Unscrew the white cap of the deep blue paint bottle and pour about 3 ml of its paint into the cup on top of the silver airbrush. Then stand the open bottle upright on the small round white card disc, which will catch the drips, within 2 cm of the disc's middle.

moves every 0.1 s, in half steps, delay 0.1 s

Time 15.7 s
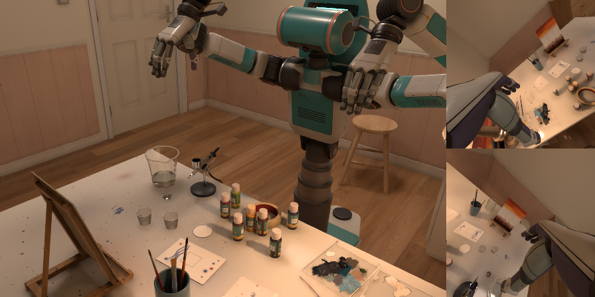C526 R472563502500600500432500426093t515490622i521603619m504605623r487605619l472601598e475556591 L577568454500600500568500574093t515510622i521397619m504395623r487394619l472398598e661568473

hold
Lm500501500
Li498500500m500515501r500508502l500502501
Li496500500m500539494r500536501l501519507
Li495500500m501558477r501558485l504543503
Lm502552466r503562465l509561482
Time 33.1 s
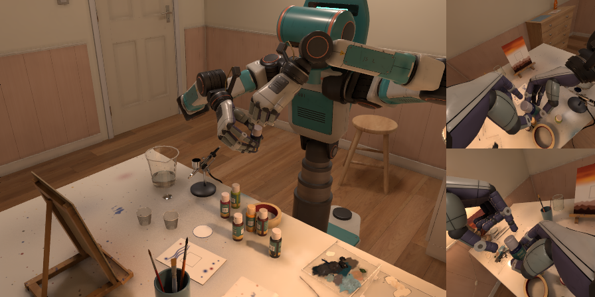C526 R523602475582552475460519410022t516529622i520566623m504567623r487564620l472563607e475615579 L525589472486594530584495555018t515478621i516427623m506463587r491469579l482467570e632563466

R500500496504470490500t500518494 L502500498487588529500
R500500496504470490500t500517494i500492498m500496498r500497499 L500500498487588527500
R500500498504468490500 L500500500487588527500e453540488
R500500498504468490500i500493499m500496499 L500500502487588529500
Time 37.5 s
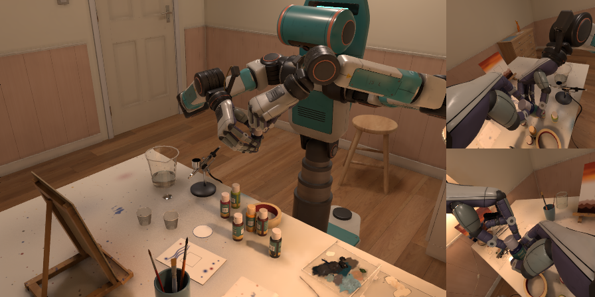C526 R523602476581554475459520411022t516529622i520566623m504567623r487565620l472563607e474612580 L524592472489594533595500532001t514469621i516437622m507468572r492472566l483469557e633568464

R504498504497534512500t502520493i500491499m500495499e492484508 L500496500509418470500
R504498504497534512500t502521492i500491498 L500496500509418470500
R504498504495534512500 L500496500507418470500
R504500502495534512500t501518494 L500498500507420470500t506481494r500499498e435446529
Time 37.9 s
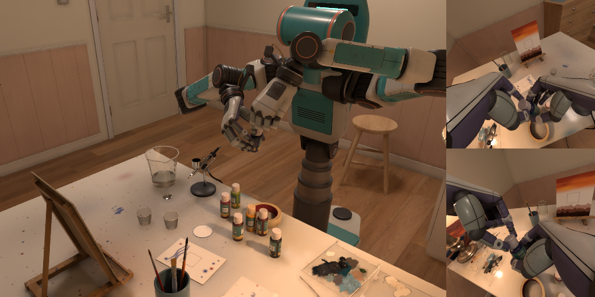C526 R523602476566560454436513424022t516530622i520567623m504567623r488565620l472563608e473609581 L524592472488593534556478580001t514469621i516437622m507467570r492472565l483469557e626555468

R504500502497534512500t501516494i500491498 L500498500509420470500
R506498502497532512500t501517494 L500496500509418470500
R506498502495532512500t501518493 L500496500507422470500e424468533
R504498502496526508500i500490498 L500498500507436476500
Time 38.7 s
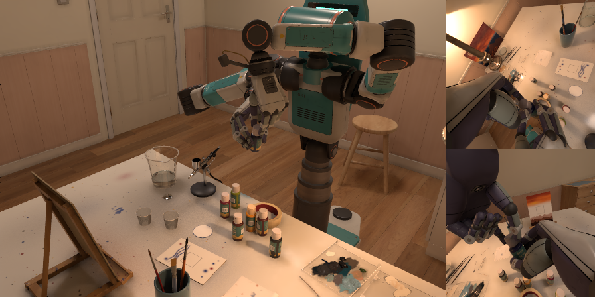C526 R523602476533564430410499456022t517530622i520567623m504566623r488564620l472563607e477607572 L524592472488594533456465583002t518469622i516437622m507467570r492471564l483469557e601543479

Rt499518494 L504476492t501482493
Rt498517494i500490498 L504476492
L502480494
Rt499516494i500492498m501496498
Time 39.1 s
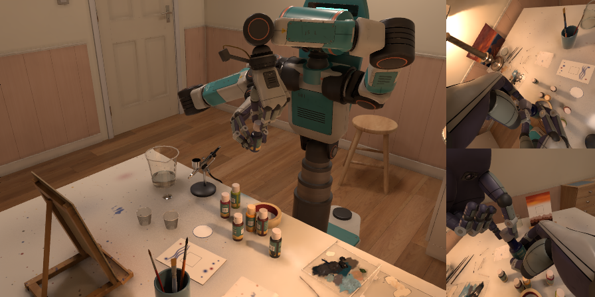C526 R523602476533564430410499456022t517530622i520566623m504566623r488564620l472563607e477607572 L525588470489594533456465583002t518469622i516437622m507467570r492471564l483469557e601542479

Rt499515495r500497499
Ri500493499m500497499 L502498500
Rt499518494i500492499m500496499
Rt500520493i500491498m500495499
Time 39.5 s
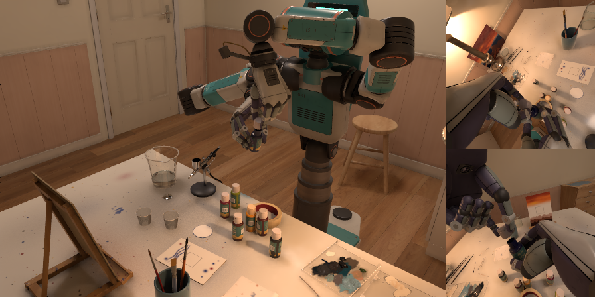C526 R523602476533564430410499456022t516529622i520566623m504566623r487564620l472563607e477607572 L525586470489594533456465583001t517469622i516436622m507467570r492471564l483469557e601542479

Rt500519493
R498498502500498500500t499517494i500492498m500496498 L502502500498502500500
R494494506500496502500t499516495m500496499r500497499 L506510498496504500500
R487490511500490502500 L514522495490506498500
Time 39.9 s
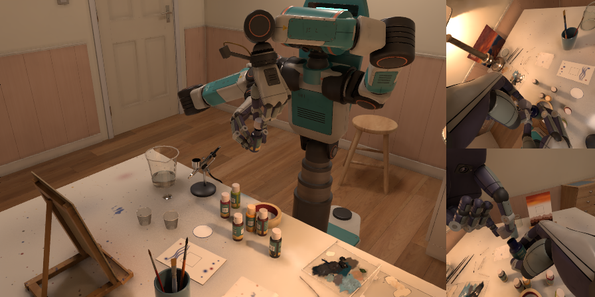C526 R523602476534564431410499456022t516529622i521566623m504566623r487564620l472563608e476607572 L525587470489594533456466583001t517469622i516436622m507467570r492471564l483469557e601542479

R479484515498484502500t500519493i500491498e478490541 L525536489484510495500e524498493
R469480521500478502500m500495498r501497499 L533548485478514495500t500482493i502518495
R461472526500472502500 L539556482474518495500
R457472528500468504500i500492498 L541564480474520495500
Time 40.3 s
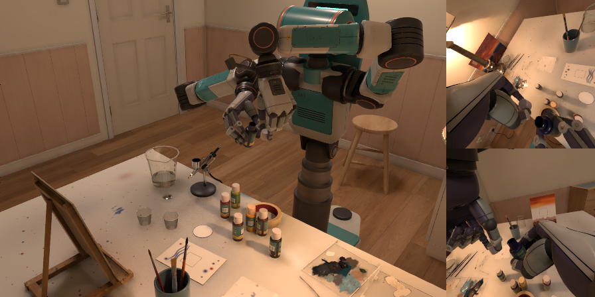C526 R519599479540564435416497446022t516529622i521566623m504566623r487564620l472563607e472605580 L530594467494597522462477590001t517468622i516436622m507467570r492471564l483469557e606542478

R455470530498466504500t501518494 L541568480474520495500
R453466530498464504500 L541572480478520497500e535520484
R453466530500464504500t501520493i500491498 L541576480486518497500e535522484
R453472530500466504500 L541580480492518498500
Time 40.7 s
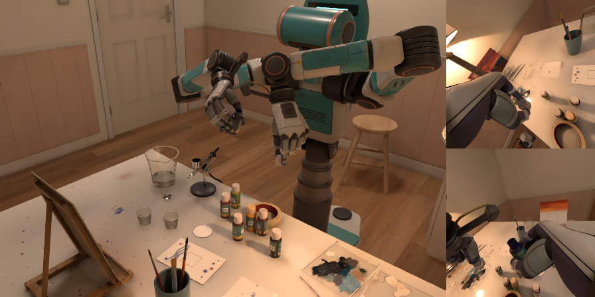C526 R509593486554565447433495426021t516529622i521565622m504566623r488564619l472563607e467603595 L539610462499600504477496597001t516468622i515436622m507467570r492471564l483469557e615546474

R455484530498466504500 L539584480496518500500
R455502530498464504500 L537588478498518500500e542566468
R455520530498464504500 L537588478500518500500e545572470
R455540528500464504500 L535586480500516500500e545576474
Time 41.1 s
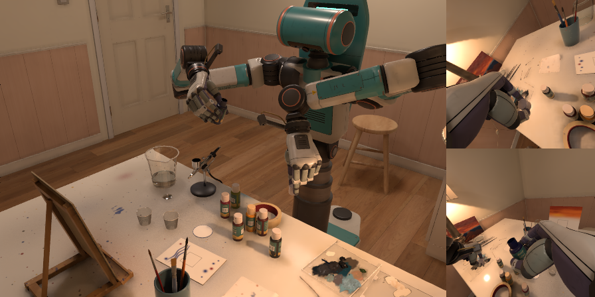C526 R499589493564566462455492411021t516530622i521566623m504566623r488564619l472563607e466603603 L548629457500600500491500600001t516468622i515436622m507467570r492471564l483469557e623556468

R455560530500464504500 L529584485500514500500e535572480
R455572530498464504500 L521584489500510500500e523570483
R455578530500464504500e506524504 L514578493e511560488
R457578528500464504500e508530492 L508568496500502502500e498540492
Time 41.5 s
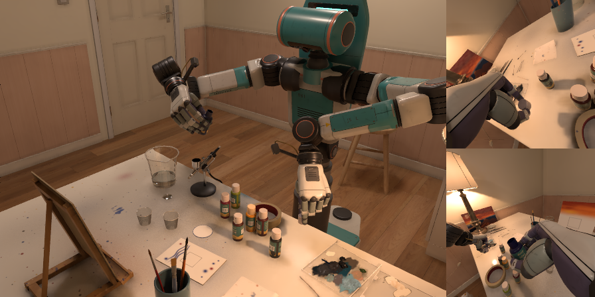C526 R489602500571568480481491402021t516530622i521566623m504566623r488564619l472563607e467610606 L554649453500600500501500600001t516468622i515436622m507467570r492471564l483469557e631573463

R457578528498466506500 L502554500
R459576526498468506500 L500538500
R463566524500470510500 L500524500
R471558521499474516500 L502514500e502520498
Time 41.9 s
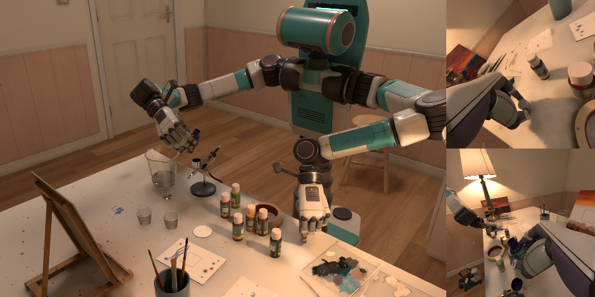C526 R479620507572570498507489401021t516530622i521566623m504566623r488564619l472563607e469617604 L555661452500600500502500600001t516468622i515436622m507467570r492471564l483469557e630580461

R477546515497482520500 L502506500e506522498
R484534509495488524500 L502502500t501491497i502510498r500500499l500500501e502514500
R490522506495494530500 Lt500501500i500499500r500501500l501500500
R496512502495498530500 Lr499500500l501500500
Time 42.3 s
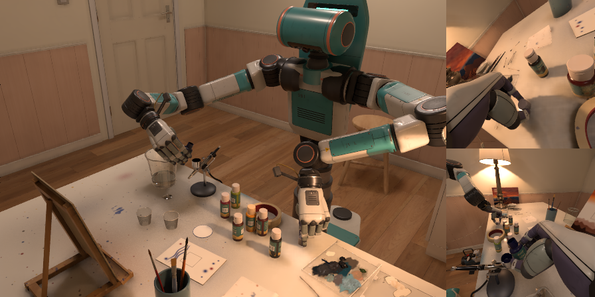C526 R473631511561579506524490403021t516530622i521566623m504566623r488564619l472563607e469617601 L555663452500600500502500600001t516468622i515436622m507467570r492471564l483469557e631583461

R500510500495500524500 L500500502r500500499l501500500
R500506500495500518500 Lt500501500i500499500r500499500l499500500
R500504502497500512500 Ll500500501
R500502500498500508500 Lt500505500i500495500m500500501
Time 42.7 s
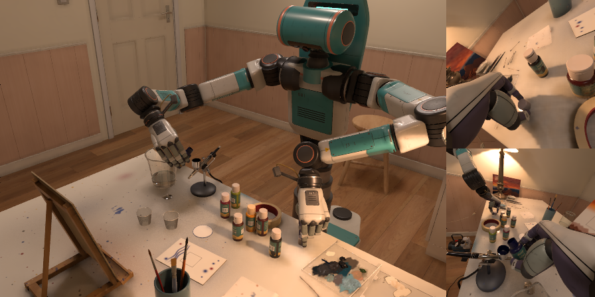C526 R472634511545589504527491404021t516530622i521566623m504566623r488564619l472563608e469617604 L555664452500600500502500600004t516470622i515434623m507467570r492471565l483469556e631583461

Lt500508500i500493500m500498505r499500506l500500506
Lt500506500m499499510r499499507l500501507
Li500497500m499500510r499499505l499499507
Li499500500m499499509r500499503l500499504
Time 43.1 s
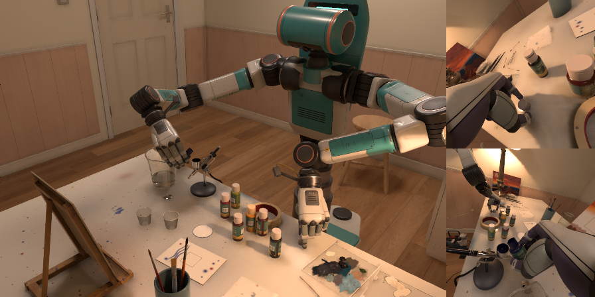C526 R471634511541591503527491404021t516530622i521566623m504566623r488564619l472563607e469617605 L555664452500600500502500600013t515475622i516429623m507466573r492471568l483469559e631583461

Lm500498505r500499503
Lm500497504r500499503l500499503
Li500501500m500499503r500499503
R502498500500500502500 L500496500m500499503r500499503
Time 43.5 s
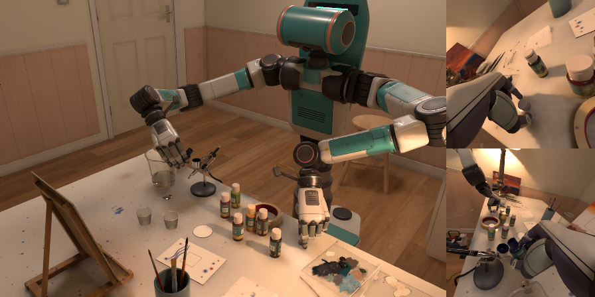C526 R471634511542591503527491404021t516530622i521566623m504566623r488564619l472563608e469617605 L555664452500600500502500600016t515477622i515427623m506465584r492469574l482469565e631583461

R502500500498500506500 L500492500r500500503l500499505
R502500502497502514500 L502484500
R504502502495502522500 L502470500
R506500500493502528500 L500456502
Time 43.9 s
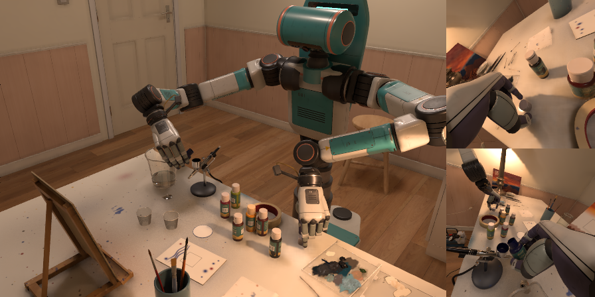C526 R472635511537593502527491404021t516530622i521566623m504566623r488564619l472563607e469616606 L555662452500600500502500600016t515477622i515428623m506464586r492469578l482468570e631583461

R506500500495502528500 L500442502
R504500502495500526500 L500434500
R502498502495500522500 L502436500e512470505
R502498500495500518500 L502448500e510472506
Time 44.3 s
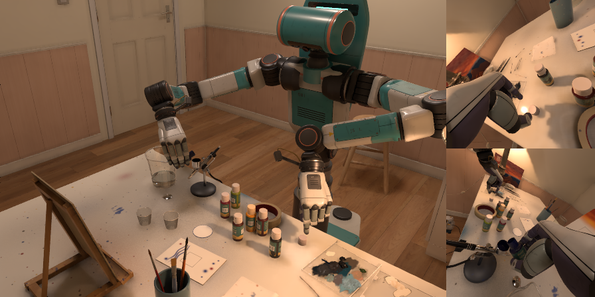C526 R472635511516599497528493404021t516530622i521566623m504566623r488564619l472563608e468615610 L555650452499600500502500600016t515477622i515428623m506464587r492469578l482467570e634578462

R502496500495500516500 L500464500
R502494500495500516500 L500478502
R502494500495500516500 L500490502
R502496500497500516500 L500498500
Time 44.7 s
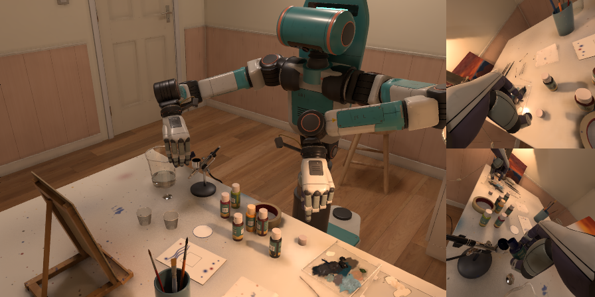C526 R472635511503600494529493404021t516530622i521566623m504566623r488564619l472563607e468615612 L555641452500600500502500600016t515477622i515428623m506464587r492469578l482467571e636574463

R502496502497500516500e498490510
R502496502495500516500
R502496502495500516500
R502496500497500514500
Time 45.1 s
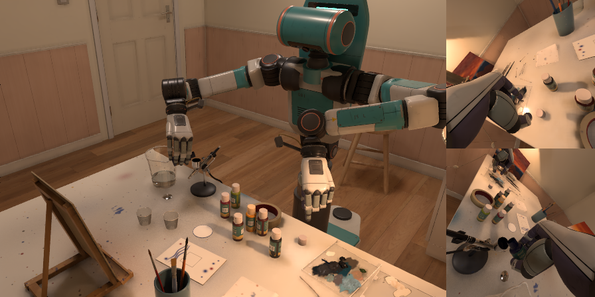C526 R471634511491599491530494405021t516530622i521566623m504566623r488564619l472563607e467613614 L555641452500600500502500600016t515477622i515428623m506464587r492469578l482467571e636574463

R502496500498500508500
R502498500500500504500
R502500500500500502500
hold
